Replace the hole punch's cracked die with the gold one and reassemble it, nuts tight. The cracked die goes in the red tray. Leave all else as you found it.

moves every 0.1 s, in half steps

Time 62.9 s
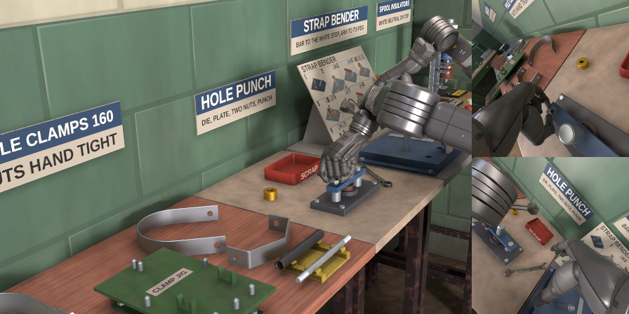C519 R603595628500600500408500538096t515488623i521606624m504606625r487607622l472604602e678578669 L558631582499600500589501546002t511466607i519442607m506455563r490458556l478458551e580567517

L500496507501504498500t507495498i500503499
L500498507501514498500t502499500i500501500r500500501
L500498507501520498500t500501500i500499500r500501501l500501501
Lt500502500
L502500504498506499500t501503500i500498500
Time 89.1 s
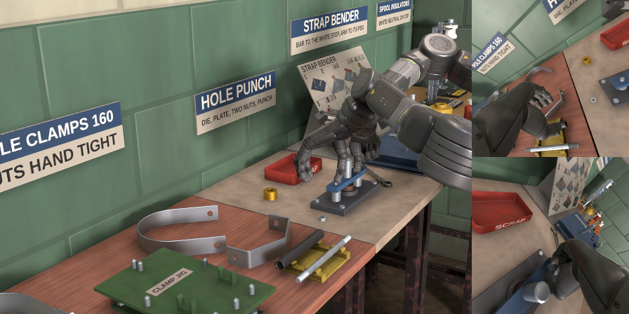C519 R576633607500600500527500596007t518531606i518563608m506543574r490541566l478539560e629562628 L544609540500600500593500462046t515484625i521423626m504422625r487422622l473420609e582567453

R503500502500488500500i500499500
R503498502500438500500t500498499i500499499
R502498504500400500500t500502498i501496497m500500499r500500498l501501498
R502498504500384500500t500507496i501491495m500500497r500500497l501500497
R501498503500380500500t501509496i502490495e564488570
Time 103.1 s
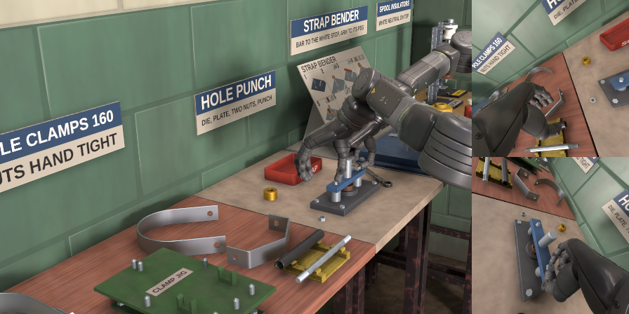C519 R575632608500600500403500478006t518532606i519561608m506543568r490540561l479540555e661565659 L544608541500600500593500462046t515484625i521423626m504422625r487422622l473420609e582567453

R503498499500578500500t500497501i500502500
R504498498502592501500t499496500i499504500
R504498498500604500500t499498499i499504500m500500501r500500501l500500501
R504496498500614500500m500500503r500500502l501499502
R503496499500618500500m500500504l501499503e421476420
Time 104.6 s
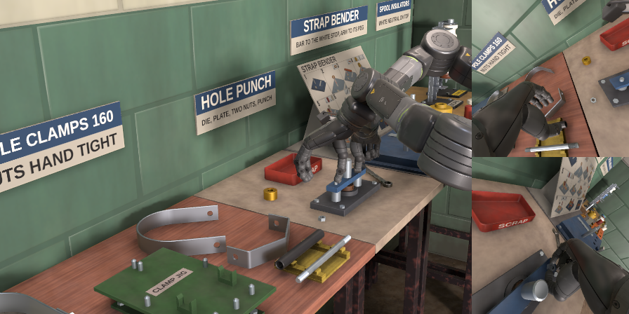C519 R576633608500600500513500599006t518532606i518562608m506543574r491540565l479539559e630560627 L544608540500600500593500462046t515484625i521423626m504422625r487422622l473420609e582567453

R502496504500386500500t501505497i502491496m500500497r499500497l500500497
R501496503500378500500t501509495i502489494e564482570
R499498502497378501500i502490495m500500497r500500497l501500497
R499496502500380500500t501510496i502490496m500500497r500500497l501501498
R499496502500382500500m500500497l501501498e579520580
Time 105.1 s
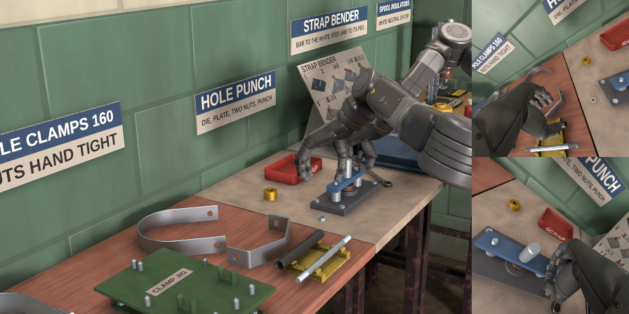C519 R576633608501600500421500561003t518533606i519559607m506543570r490540561l479540556e646557645 L544608541500600500593500462046t515484625i521423626m504422625r487422622l473420609e582567453

R500496500500382500500m500500497r500500497l500500498
R500496500499394502500t501510495i501490495m500500497r500501497l500500498
R500498500499406502500
R498498499500418500500t501507497i501493497r500500499
R498496499500436500500t500502499i501498499m500500501r500499501e517522518
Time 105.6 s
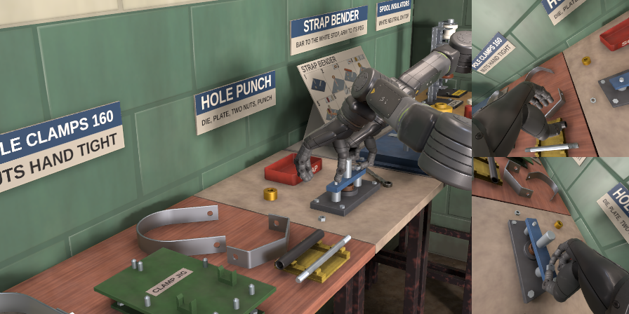C519 R575632608500600501401500488003t518533606i518559608m506543566r490541558l479540553e660565659 L544608541500600500593500462046t515484625i521423626m504422625r487422622l473420609e582567453

R498496499499454502500t500499500i501500500l500500501
R501496498499476502500t499498500i500501500
R500498500t499498500i500502499
R501498498t499497500i500502499
Rt500495500i500506500m500500502r500500502l501500501
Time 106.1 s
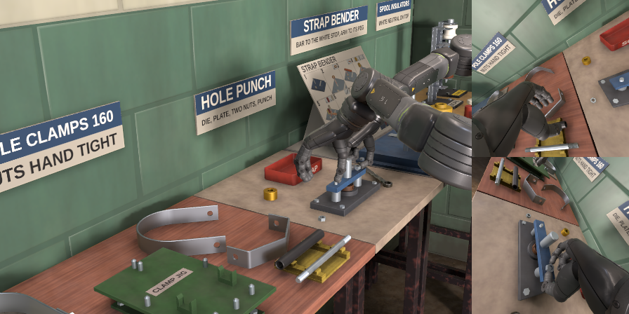C519 R575632608499600500406499467009t517529607i519562608m506543567r490540560l478540554e662567660 L544608541500600500593500462046t515484625i521423626m504422625r487422622l473420609e582567453

Ri499505500m500500504r500501504l501499502
Rt500498499m500500505l500499504
Rt500501500m500500504r500501503l500499504
R503500499i499500500m500500503r500500502l500500502
Rt500501500r500500502l500500502
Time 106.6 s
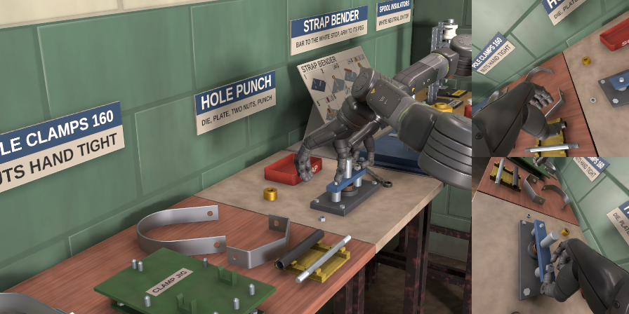C519 R575632608499600500405499467013t518527607i518567608m506543573r490540564l479539559e662567660 L544608541500600500593500462046t515484625i521423626m504422625r487422622l473420609e582567453

hold
R503498499
Rr500500501
hold
R503498499500518500500
R503498499501548498500
R504498498501568498500
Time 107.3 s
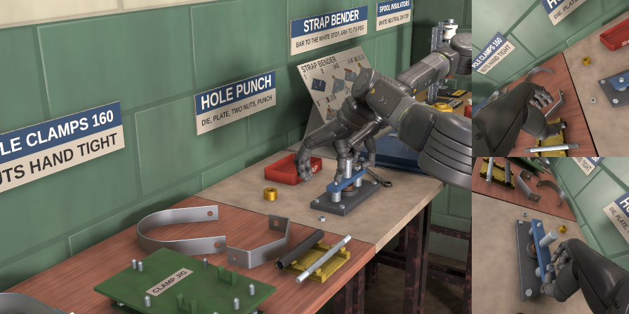C519 R575633608500600500402500481013t518527606i517567608m506543574r490540566l478539560e661565659 L544608541500600500593500462046t515484625i521423626m504422625r487422622l473420609e582567453

R503498499500584500500
R503498499499596502500
R503498499500608500500
R504496498500616500500
R504496498500620500500e421478420
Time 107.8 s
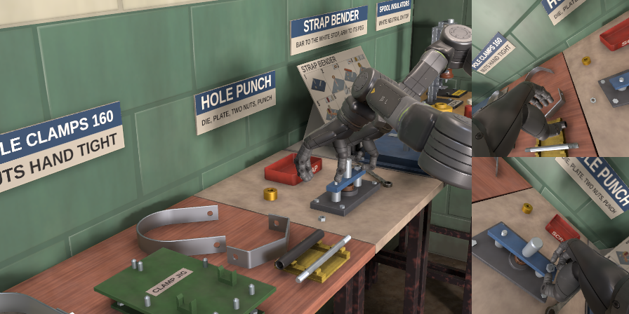C519 R576632609500600500415500553013t518527606i517567608m506543574r490540566l478539560e648559648 L544608541500600500593500462046t515484625i521423626m504422625r487422622l473420609e582567453

R505498496500620500500
R505500496501622498500
R505498496501622498500
R505500496501608498500t500504500i501496500e448516437
R504500498500580500500t500505500i501495500
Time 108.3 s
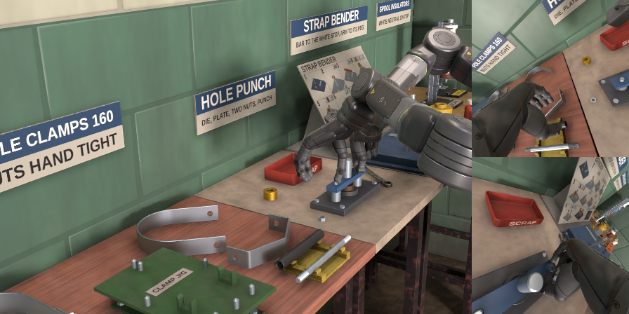C519 R576632608500600500502500600013t518527606i517567608m506543574r490540566l478539560e631560630 L544608540500600500593500462046t515484625i521423626m504422625r487422622l473420609e582567453

R503498499500550500500
Ri500495500
R503498502498488499500i499500500
R503498502500438500500t500502500
R502498504500400500500t500500499i501497499
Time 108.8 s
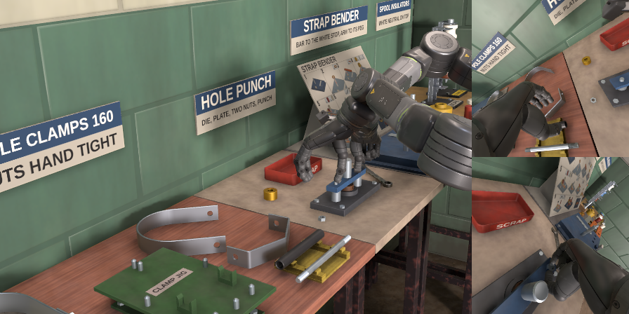C519 R576632608500600500515500599006t518532607i518562608m506543574r490540566l478539560e631560629 L544609541500600500593500462046t515484625i521423626m504422625r487422622l473420609e582567453

R502498504500384500500t500504497i501492496m500500498r500500497l501500498
R501498503500380500500t500508495i502488494m500500497e565490573
R501498503499380502500t501509496m500500497l501501497
R500496500499380502500t501509496i502489495m500500497r500500497l501500497
R500496500500380500500t501509496i502490496m500500497e582522579
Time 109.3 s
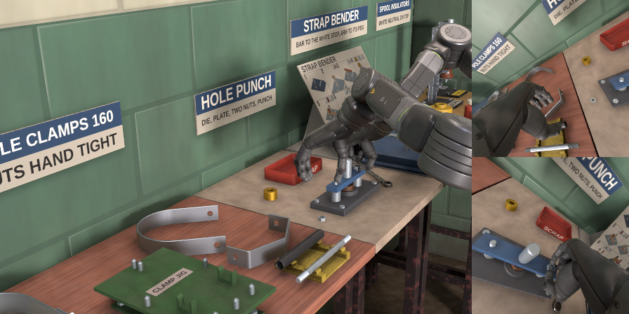C519 R576633608500600500423500564003t518533605i518559607m506543570r491540563l479539557e647559647 L544608541500600500593500462046t515484625i521423626m504422625r487422622l473420609e582567453

R500496500500386500500m500500497r499500497l500500498
R500496500500398500500t501509496m500500497r499500497l500500498e559522548
R501498498499410502500e545518534
R499498497499424502500t501505498i501494497r500500499
R500498500499440502500t500500499i500499500m500500501r500500501l500500501
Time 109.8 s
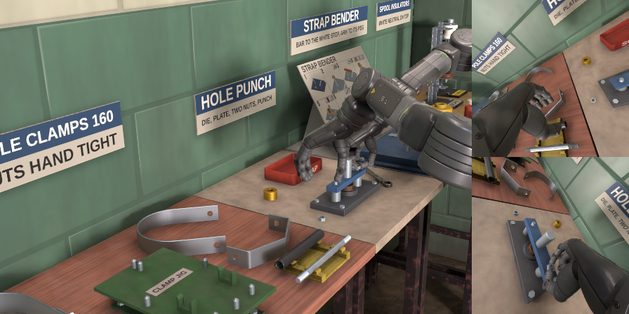C519 R575632608500600501401500485003t517533606i519560608m506543566r490540559l479539554e661564658 L544608541500600500593500462046t515484625i521423626m504422625r487422622l473420609e582567453

R501496498500474500500t500499500i500501500m500500502
R503498499501522498500t500498500i500501500
R503498499501560498500t500498499i500502499r500500501
R503498499500582500500t500497500
R503498499499594502500t500496500i499505499m500500502r500500502l501500502
